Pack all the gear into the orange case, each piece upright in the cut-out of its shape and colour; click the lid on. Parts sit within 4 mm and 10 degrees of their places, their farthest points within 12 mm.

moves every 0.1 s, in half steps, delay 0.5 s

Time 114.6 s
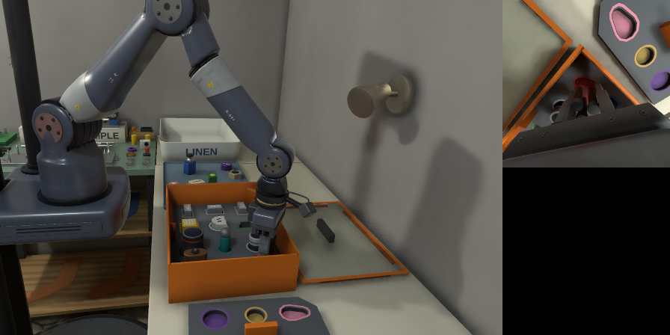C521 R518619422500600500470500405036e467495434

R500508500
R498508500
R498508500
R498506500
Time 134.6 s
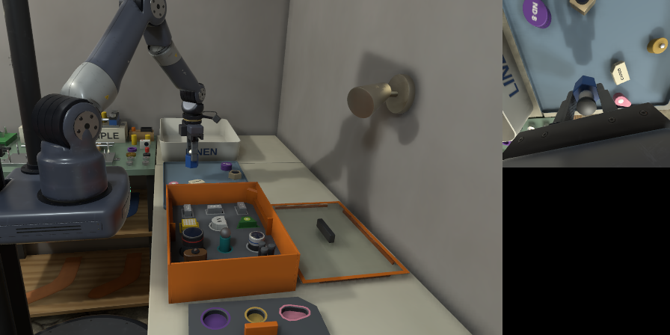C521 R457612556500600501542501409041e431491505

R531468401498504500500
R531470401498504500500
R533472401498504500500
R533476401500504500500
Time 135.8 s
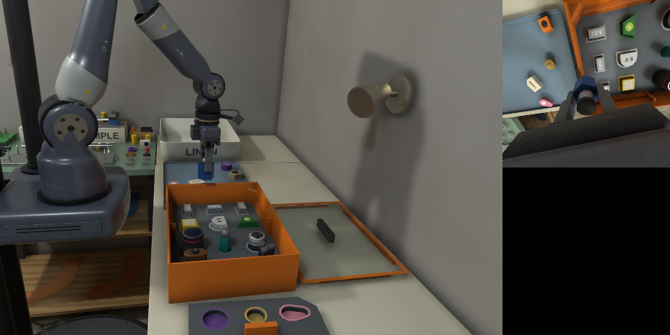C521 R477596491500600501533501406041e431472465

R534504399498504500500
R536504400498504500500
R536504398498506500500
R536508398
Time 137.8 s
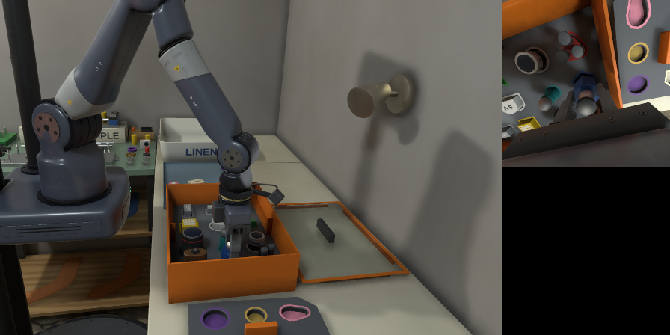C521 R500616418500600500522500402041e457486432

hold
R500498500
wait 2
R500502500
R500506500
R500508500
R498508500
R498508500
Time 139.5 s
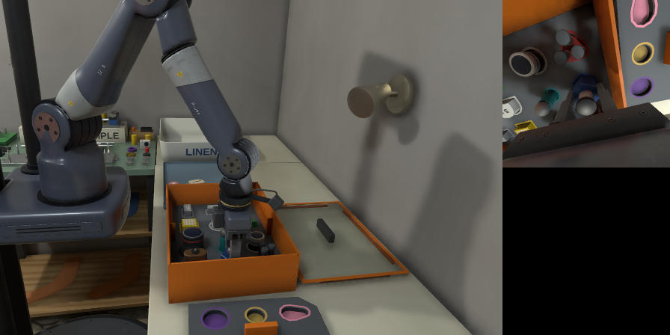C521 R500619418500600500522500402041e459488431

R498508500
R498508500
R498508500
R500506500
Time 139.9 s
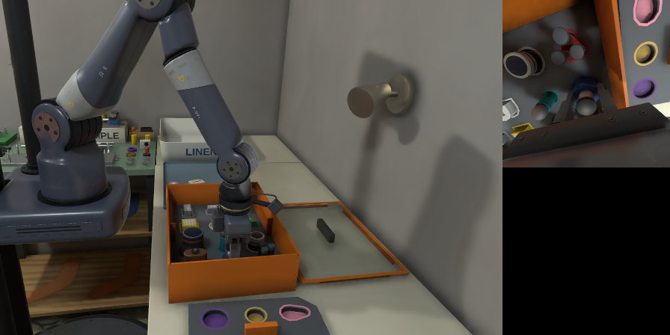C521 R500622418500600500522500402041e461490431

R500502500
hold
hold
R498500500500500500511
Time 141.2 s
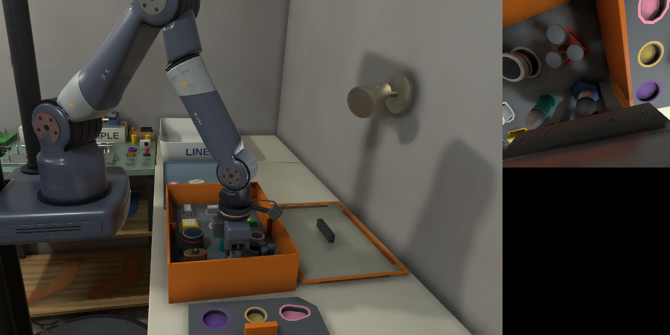C521 R500625418500600500522500402052e463492430

R518458455500502500477
R528480431500502500500
R534498416500504500500
R535506410500504500500
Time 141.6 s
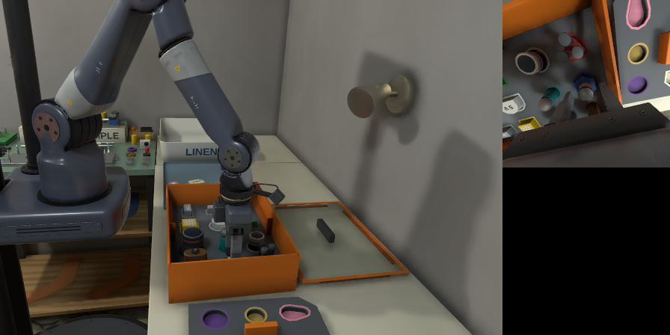C521 R500613417500600500522500402052e457486432

R535518412500504500500
R534536416
R529546427500502500500
R524546438500504498500
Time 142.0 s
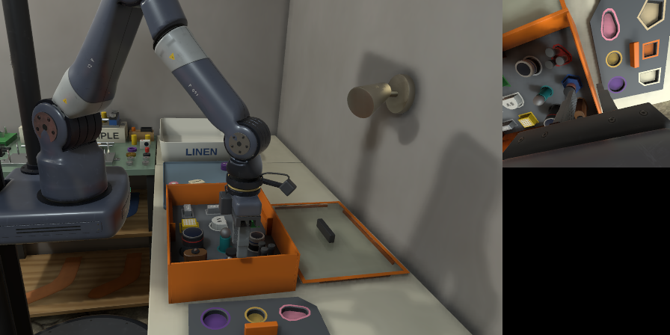C521 R504606406500600500521500402036e452484429

R518538455
R510528469
R506516485498500500500
R502510492
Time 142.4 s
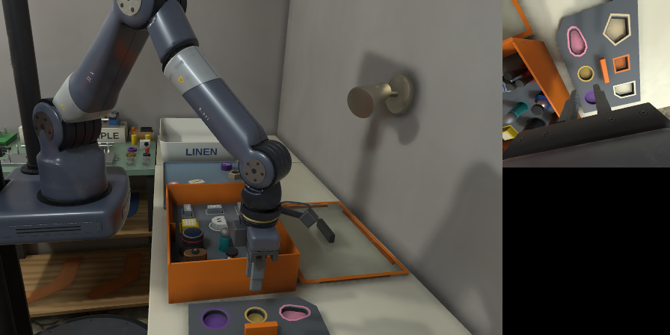C521 R512611386499600501518501402029e459493418

R500506498
R498502500
hold
hold
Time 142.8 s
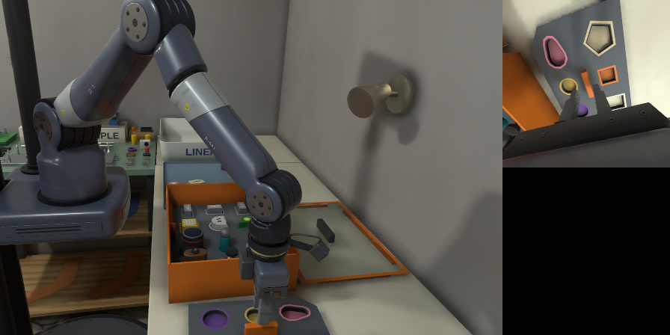C521 R515619377500600501517501401029e463502410

hold
R500508502
R500518502
R500526502
R500528502
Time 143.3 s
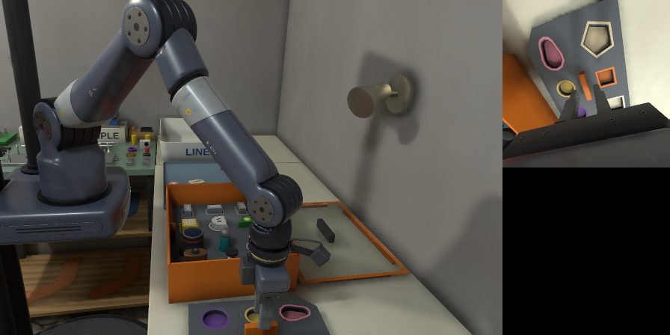C521 R515620377500600500516500401029e464504409

R500526502
R500516500
R498508500
hold
hold
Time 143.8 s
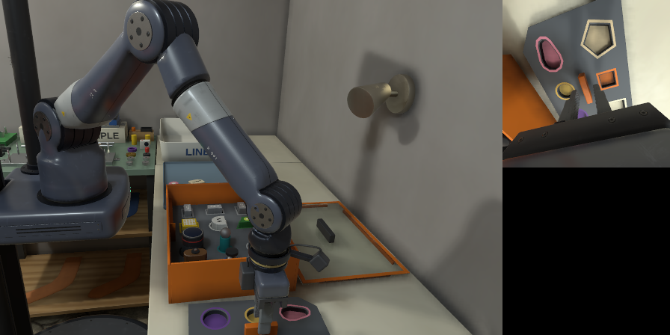C521 R515624377500600500516500401029e465506409

R500498502500500500471
hold
hold
hold
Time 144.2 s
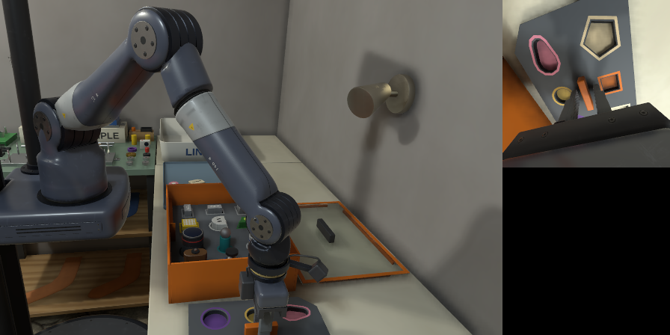C521 R516628377500600500516500401029e467508408

hold
hold
R498496500
R498482500
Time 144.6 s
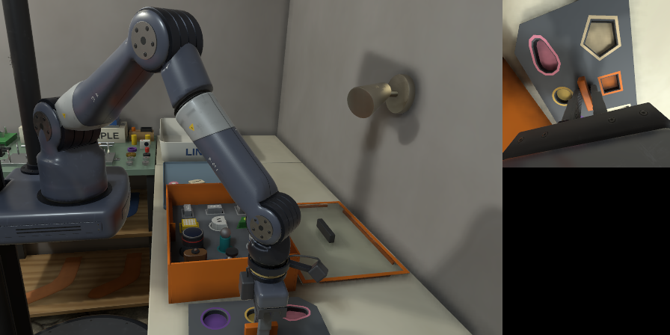C521 R516628377500600500516500401016e467508408

R498464501
R499436504
R498412508
R495402511
R494402517
R490424531
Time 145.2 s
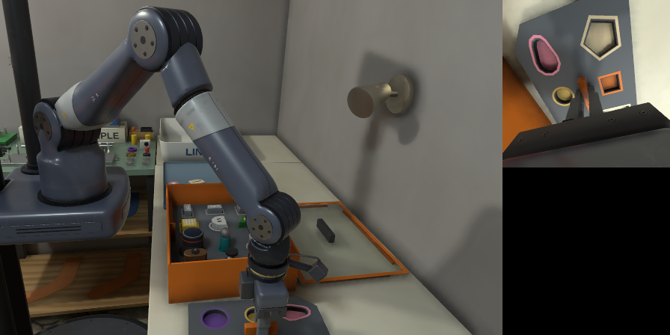C521 R516627377500600500516501401012e467508408

R484450548
R476474572500498500500
R471490590
R468496601500498500500
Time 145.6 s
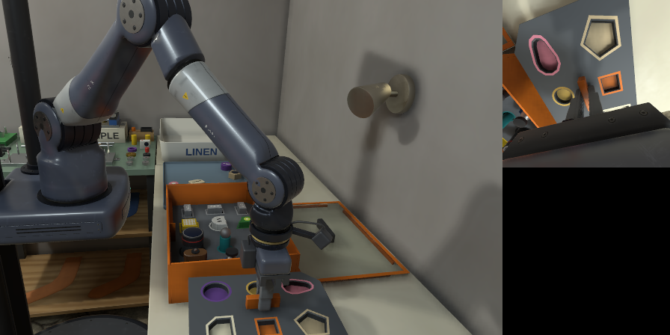C521 R515610378500600500517500401012e461498412

R467498599500498500500
R466498601
R466498601500498500500
R466498601
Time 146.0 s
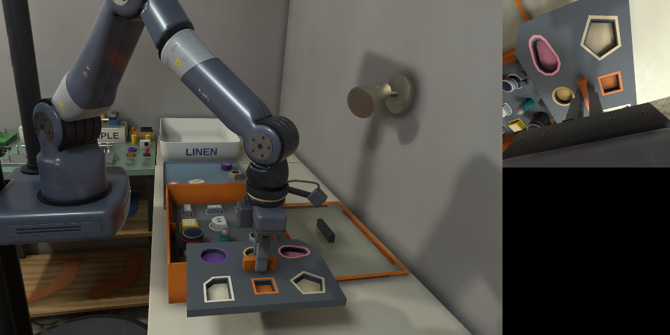C521 R512599389500600500517500401012e454488420

R467498599
R469498597502498500500
R467498599
R466498601500498500500
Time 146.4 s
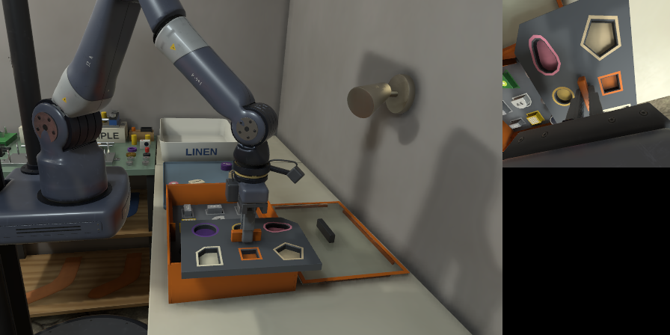C521 R506599411500600500518500402012e449481432

R467498599500498498500
R468498601
R469498599502498500500
R471500590
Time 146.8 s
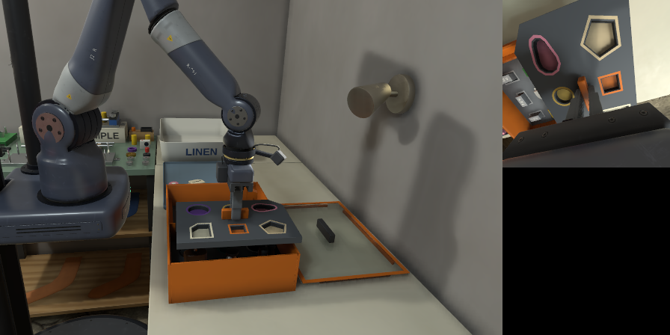C521 R499599433500600500519500402012e445477442

R475504576
R484510554
R490516531500498500500
R495514513
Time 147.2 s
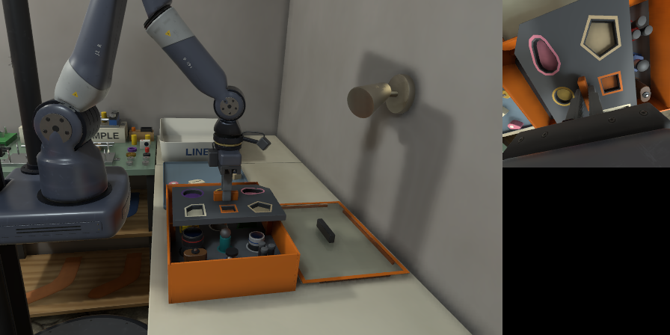C521 R492599455501600499520499402012e440474452

R499508506
R500502502
hold
hold
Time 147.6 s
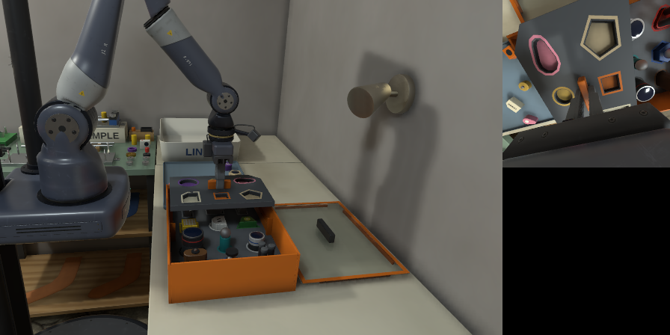C521 R487600472501600500521500402012e439474459

hold
hold
hold
R500498498
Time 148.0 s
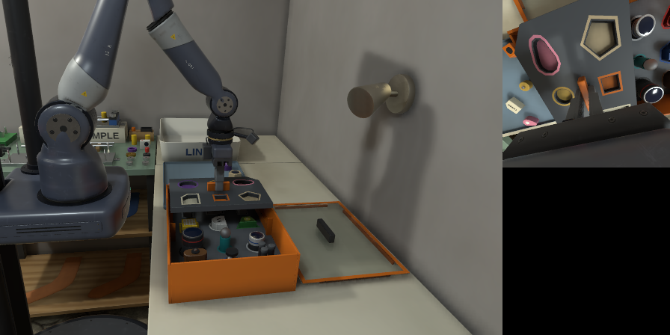C521 R487603474501600500522500402012e440475461

hold
R499498498
R499498498
hold
R498500500
R498504500502500500500
R498506500
R499508498
R499508498
R499510498
R498510500
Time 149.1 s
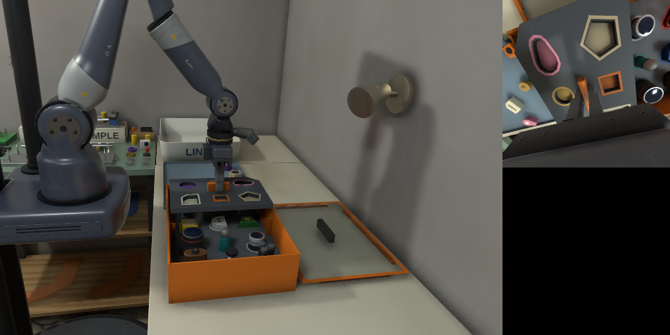C521 R487603474501600500522500402012e441475461

R498508500
R500508500
R500508500
R500510498
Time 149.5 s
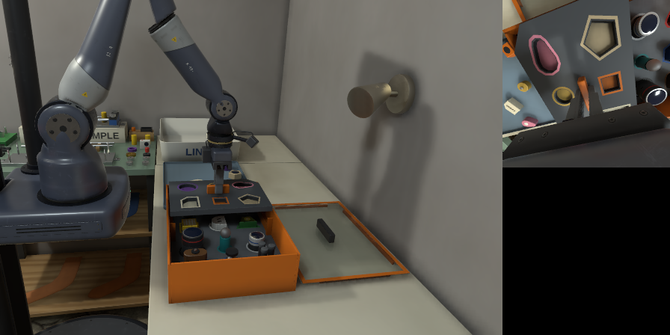C521 R487605474501600501522500402012e442476461

R499510498
R498508500
R498508500
R498508500
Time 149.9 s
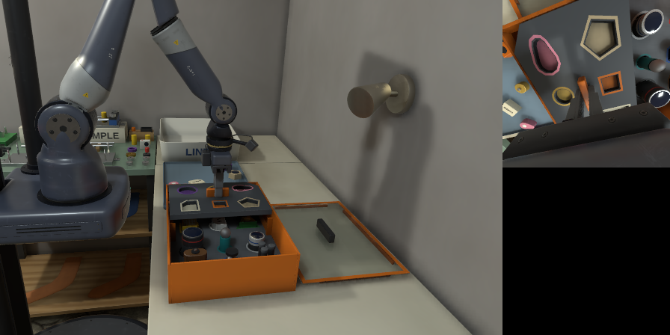C521 R487608474501600501522500402012e444477462

R500508498
R500508498
R500510500
R498510500
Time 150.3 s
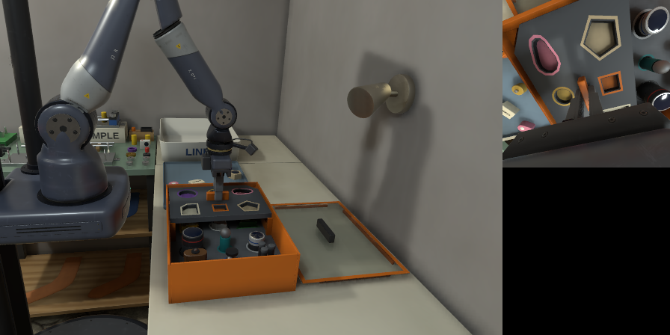C521 R487610474501600501522500402012e446478462

R498508500
R499506498
R499504498
R498502500
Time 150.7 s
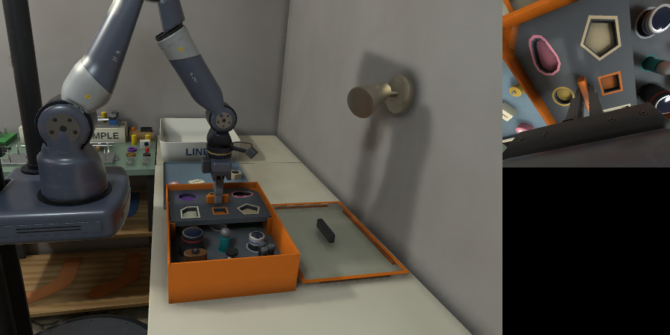C521 R487612474501600501522500402012e448480463

R500500500500500500500
hold
hold
hold
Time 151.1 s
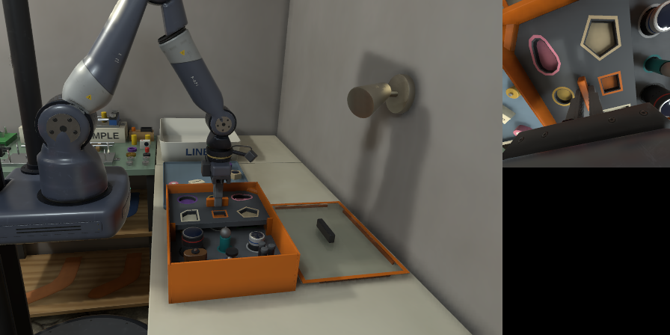C521 R487615474500600501522500402012e450481463

R500502498500500500512
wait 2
R498500500
R498490500
R498472500
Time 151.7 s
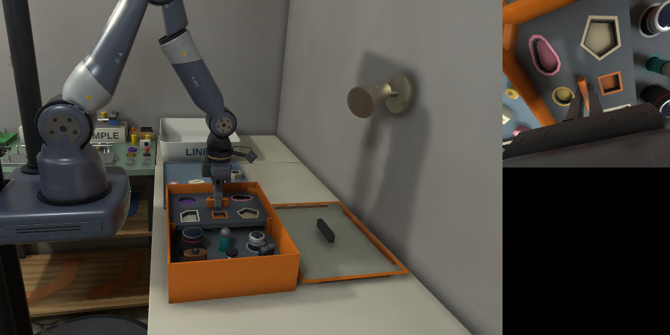C521 R487615474500600500522500402012e451481463

R500458508500502500500
R498452524500504500500
R498460551500508500500
R497476580500512500500
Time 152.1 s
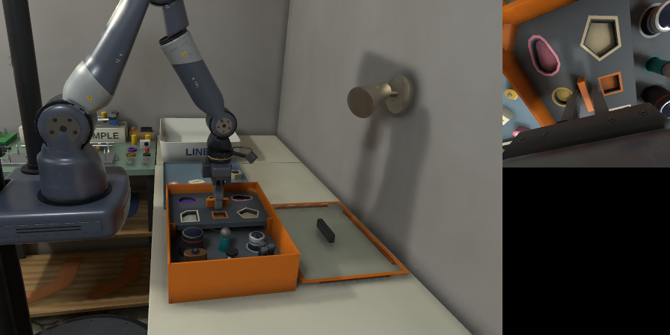C521 R487615474500600500522500402024e451481464

R497490600500516500537
R497496609500516500500
R497498609500516500500
R496502606502518500500
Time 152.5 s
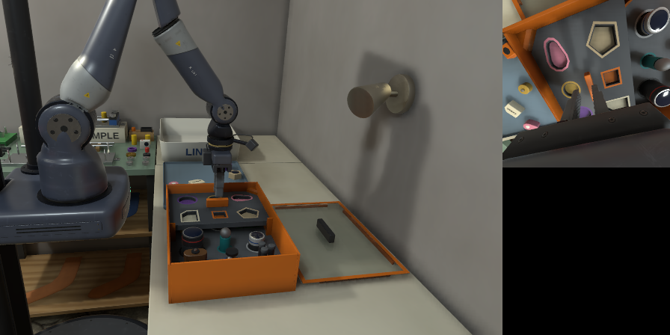C521 R487607478500600500520500402024e445478463

R497508609502518500500
R497516609502516500500
R496520606500516500500
R497522604500516500500
